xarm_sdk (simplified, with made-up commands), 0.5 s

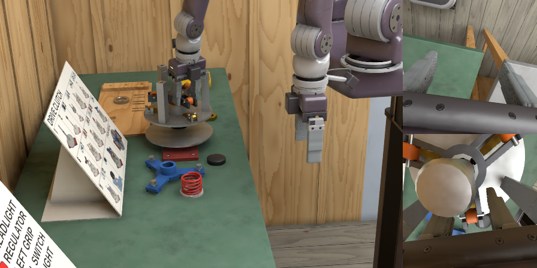R 447 -216 154, 7 -15 -99, -89 -46 0, 49. L 230 330 250, 0 0 -100, 0 100 0, 94. Base. Camera 537 1544 856, -7 -90 -42, -100 9 -3
right.set_servo_cartesian([447.5, -215.6, 153.8, 179.7, -9.4, -62.3])
right.set_gripper_position(447)
left.set_servo_cartesian([229.6, 329.8, 250.0, 180.0, -0.1, -180.0])
left.set_gripper_position(850)
base.move(0.0, 0.0, 0.0)

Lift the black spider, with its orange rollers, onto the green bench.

right.set_servo_cartesian([448.5, -215.2, 153.0, 179.8, -9.5, -62.2])
right.set_gripper_position(192)
left.set_servo_cartesian([229.9, 329.7, 250.0, 179.9, -0.1, -180.0])
